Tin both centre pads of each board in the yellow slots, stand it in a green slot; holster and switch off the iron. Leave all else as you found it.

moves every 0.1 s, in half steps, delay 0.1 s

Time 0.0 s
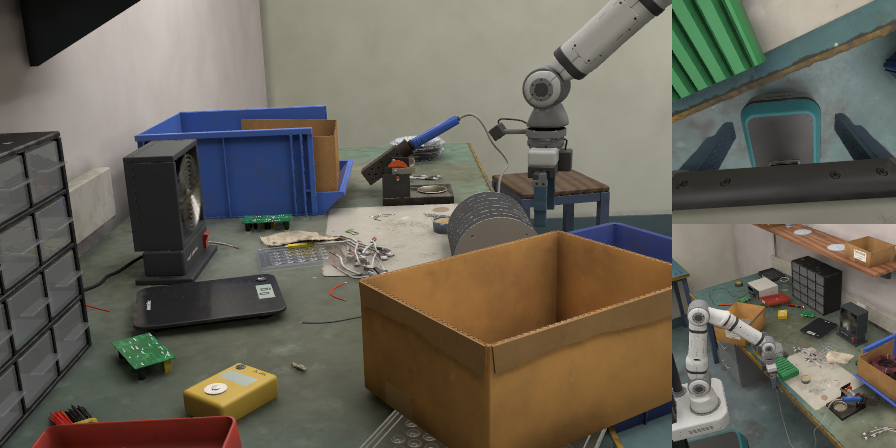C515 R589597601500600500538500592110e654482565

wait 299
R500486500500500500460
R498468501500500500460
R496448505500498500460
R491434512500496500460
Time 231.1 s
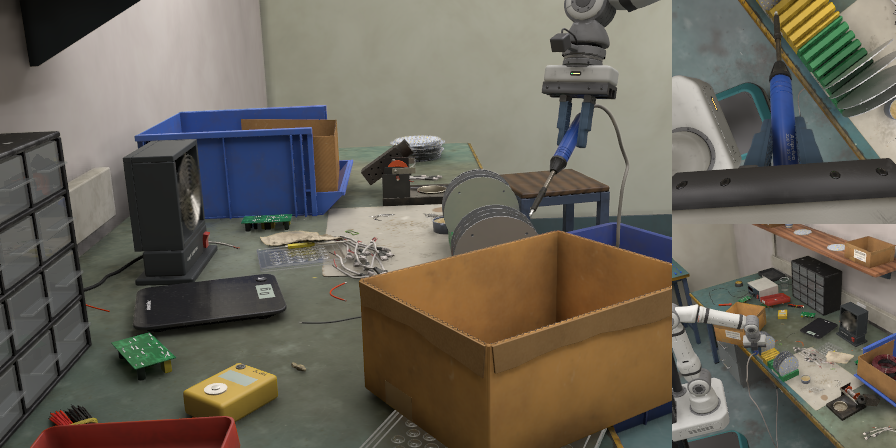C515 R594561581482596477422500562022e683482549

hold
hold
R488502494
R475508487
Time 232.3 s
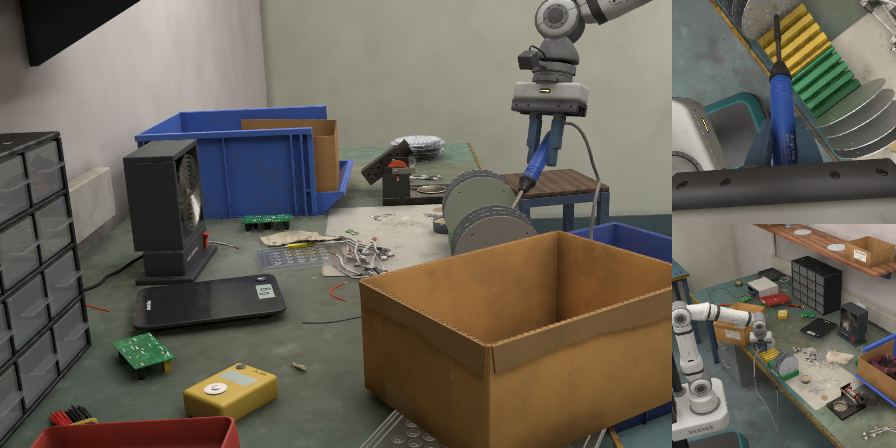C515 R579567572482596477422500562022e672481556

R496502488
R500500490
hold
hold
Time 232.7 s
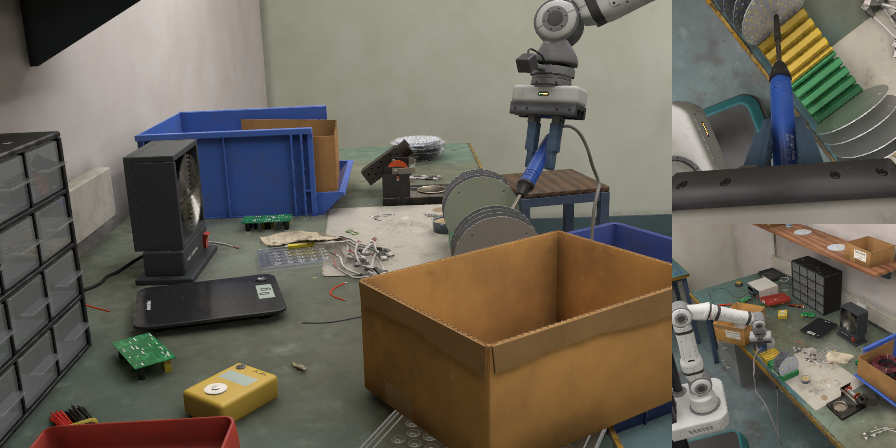C515 R579568570482596478422500563022e672481556

R500500497497498500500
hold
hold
hold
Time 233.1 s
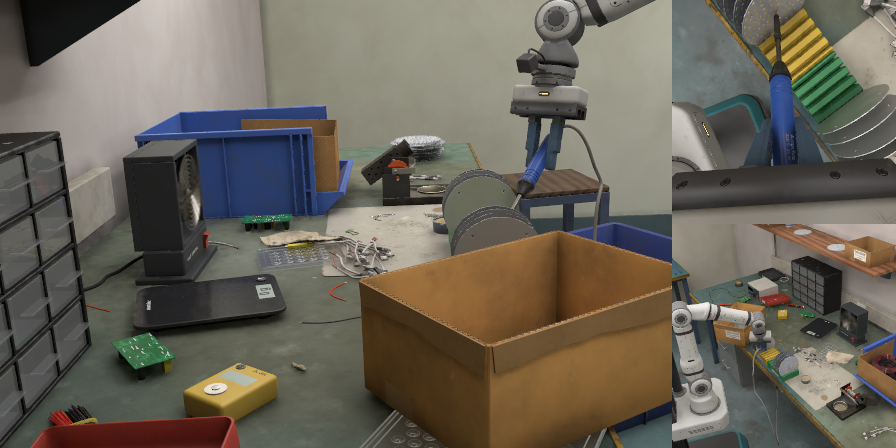C515 R579568570482596478422500563022e672481556

hold
hold
hold
hold
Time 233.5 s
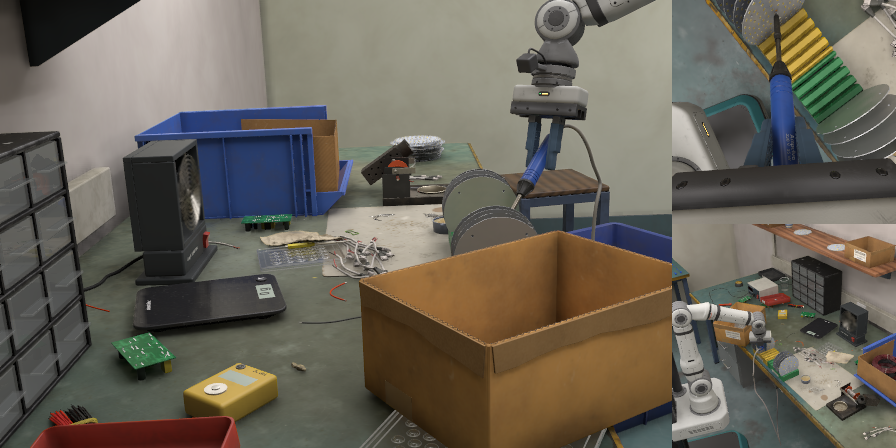C515 R579568570482596478422500563022e673481556

hold
hold
hold
hold
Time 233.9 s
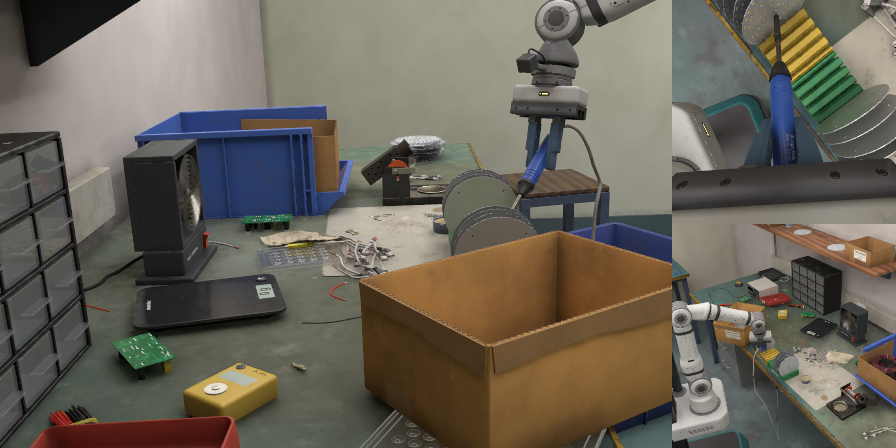C515 R579568570482596478422500563022e673481556

hold
hold
R501500504
R500502510
